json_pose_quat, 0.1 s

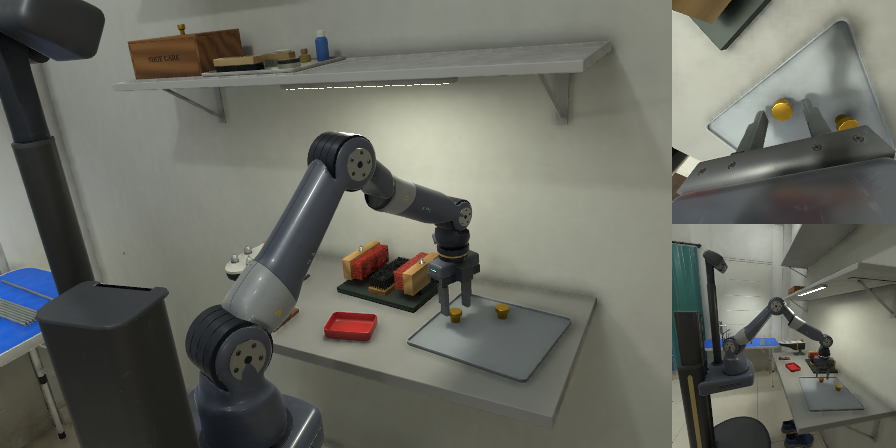R 543 -275 42, 0 0 -100, 78 -62 0, 51. Base. Camera -600 -501 697, 86 37 -35, 36 -93 -11
{"arm": {"position": [0.543, -0.275, 0.042], "rotation": [0.001, 0.900, 0.435, -0.002], "gripper": 0.051}, "base": [0.000, 0.000, 0.000]}

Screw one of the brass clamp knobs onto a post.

{"arm": {"position": [0.540, -0.274, 0.031]}}
